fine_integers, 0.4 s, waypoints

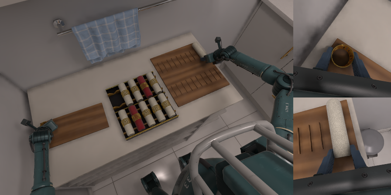R 635 -472 34, 58 -2 -82, -2 -100 1, 39. L 630 517 28, 61 19 -77, 30 -95 0, 46. Base. Camera 168 171 893, 40 -20 -90, -44 -90 0
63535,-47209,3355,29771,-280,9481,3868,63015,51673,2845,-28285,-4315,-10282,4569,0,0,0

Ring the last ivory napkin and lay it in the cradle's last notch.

63536,-47202,3857,29776,-282,9473,2661,63018,51611,3546,-28286,-4304,-10284,3415,-10,22,1
